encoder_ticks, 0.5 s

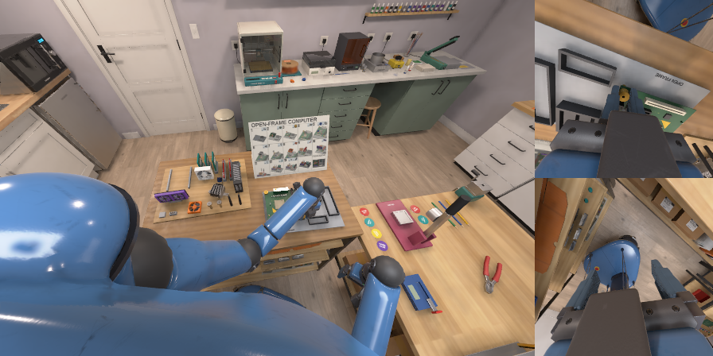R joints 6 -20 131 0 -112 9, 300 -240 891, 0 0 -100, -26 -97 0, 94. L joints -28 20 88 0 -108 -115, 495 -5 897, 0 0 -100, -60 80 0, 19. Torso joints 720. Base. Head 20 52. Camera 100 26 1639, 58 21 -79, 34 -94 0
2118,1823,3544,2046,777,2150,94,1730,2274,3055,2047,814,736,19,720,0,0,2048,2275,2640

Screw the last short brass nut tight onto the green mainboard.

2118,1824,3544,2046,776,2150,94,1730,2275,3047,2047,821,736,34,720,0,0,2048,2274,2641
